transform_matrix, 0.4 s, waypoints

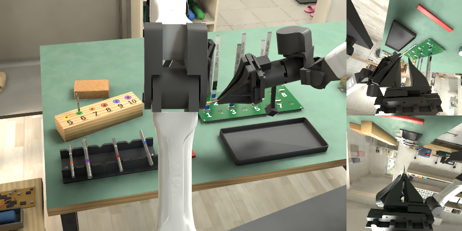R 430 -2 154, 26 94 -21, -96 24 -13, 4. L 444 45 179, -6 -68 -73, 87 32 -37, 20. Camera -244 478 721, 71 -37 -60, -43 -90 5
right matrix: 0.068 -0.963 0.263 0.430 -0.239 0.240 0.941 -0.002 -0.969 -0.127 -0.214 0.154; gripper: 0.004
left matrix: -0.489 0.870 -0.059 0.444 0.657 0.323 -0.682 0.045 -0.574 -0.372 -0.729 0.179; gripper: 0.020

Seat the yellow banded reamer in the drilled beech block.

right matrix: 0.068 -0.963 0.261 0.430 -0.239 0.238 0.941 -0.002 -0.969 -0.126 -0.214 0.154; gripper: 0.000
left matrix: -0.964 0.264 -0.037 0.434 0.232 0.763 -0.603 0.047 -0.131 -0.590 -0.797 0.179; gripper: 0.021
